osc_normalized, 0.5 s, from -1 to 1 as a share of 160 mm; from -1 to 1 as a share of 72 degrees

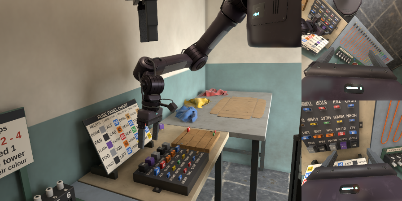R 480 -152 152, 13 2 -99, 60 79 10, 94. L 500 117 514, 0 0 -100, 0 100 0, 110. Base. Camera 578 645 498, -14 -96 -24, -99 16 -5

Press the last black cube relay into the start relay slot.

[-0.384, -0.070, 0.272, 0.042, -0.232, -0.002, -0.99, -0.005, -0.005, 0.002, 0.000, 0.000, 0.000, -1.00, 0.000, 0.000, 0.000]
